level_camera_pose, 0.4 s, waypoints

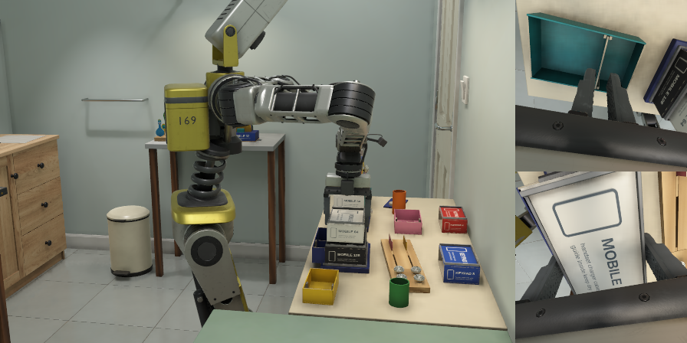R 222 473 1500, -2 100 -4, 98 1 -19, 89. L 329 491 2007, 1 100 0, -23 0 -97, 16. Base. Camera 577, 0 22 98, 100 2 0
R555618625498600496598501481089 L582623752501600500477500403016 B500500500

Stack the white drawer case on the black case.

R556619626498600497598501481087
